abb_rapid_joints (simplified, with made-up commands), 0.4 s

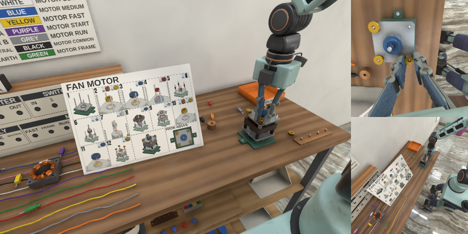R joints 73 27 57 125 -33 44 -101, 375 -161 132, 0 0 -100, -96 -27 0, 18. Torso joints 405. Base. Camera 16 244 489, 77 -24 -59, -33 -94 -6
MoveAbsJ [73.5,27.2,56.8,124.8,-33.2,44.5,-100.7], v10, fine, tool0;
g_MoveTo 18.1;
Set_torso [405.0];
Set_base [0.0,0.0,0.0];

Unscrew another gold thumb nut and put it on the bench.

MoveAbsJ [79.1,32.0,64.7,125.1,-40.7,47.6,-128.8], v80, fine, tool0;
g_MoveTo 32.9;
